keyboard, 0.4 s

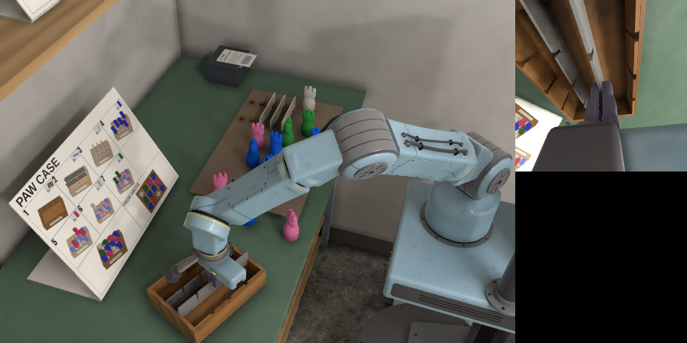R -88 991 724, -1 100 0, 73 1 -68, 2. Base. Camera 1866, 0 68 73, 100 -1 0

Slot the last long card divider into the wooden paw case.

> f10 x2
